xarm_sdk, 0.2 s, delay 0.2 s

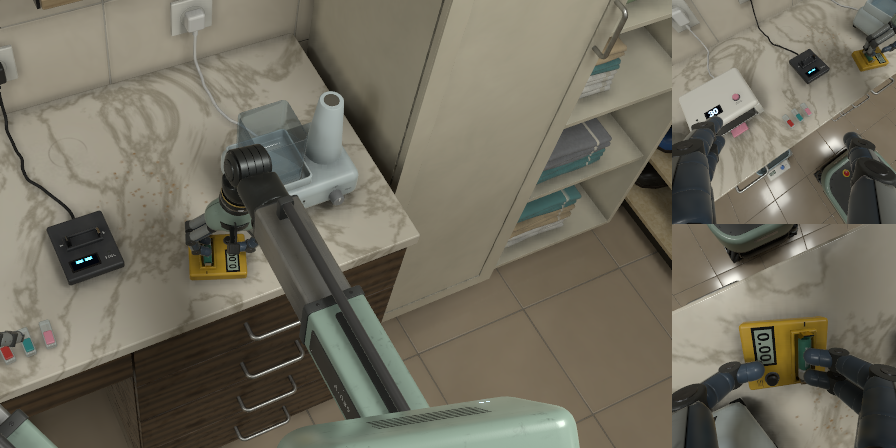R 644 -148 835, 5 13 -99, 35 93 14, 37, tips 0 -28 130, 12 27 131, -12 27 131. L 557 284 1037, 51 -29 -81, -59 -81 -8, 126, tips 0 75 145, 12 -74 147, -12 -74 147. Camera -176 251 2306, 44 -34 -83, -45 -88 12
right.set_servo_cartesian([644.3, -148.1, 834.7, 171.9, 0.2, 159.4])
right.set_gripper_position(251)
right.move_thumb(0.0, -27.7, 129.8)
right.move_index(11.5, 26.7, 131.1)
right.move_middle(-11.5, 26.7, 131.2)
left.set_servo_cartesian([556.8, 284.4, 1037.3, -174.1, -35.4, -39.6])
left.set_gripper_position(850)
left.move_thumb(0.0, 75.2, 145.4)
left.move_index(11.5, -74.1, 146.5)
left.move_middle(-11.5, -74.1, 146.5)

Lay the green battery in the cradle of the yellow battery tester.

right.set_servo_cartesian([626.3, -148.3, 899.3, 170.2, 13.7, 159.9])
right.set_gripper_position(246)
right.move_thumb(0.0, -28.0, 129.8)
right.move_index(11.5, 25.9, 130.8)
right.move_middle(-11.5, 26.0, 130.9)
left.set_servo_cartesian([556.6, 284.6, 1037.6, -174.1, -35.4, -39.6])
